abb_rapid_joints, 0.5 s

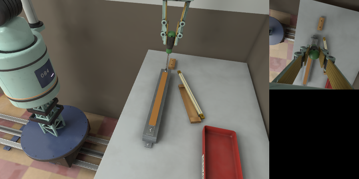R joints -8 31 103 0 46 93, 769 97 221, 0 0 -100, 100 8 0, 32. Torso joints 147. Camera 815 -641 600, -20 70 -68, 96 27 -1
MoveAbsJ [-7.5,31.5,102.7,-0.1,45.9,93.1], vmax, fine, tool0;
g_MoveTo 32.0;
Set_torso [147.0];

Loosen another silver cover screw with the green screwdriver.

MoveAbsJ [-7.5,31.7,102.9,-0.1,45.5,101.4], vmax, fine, tool0;
g_MoveTo 0.2;
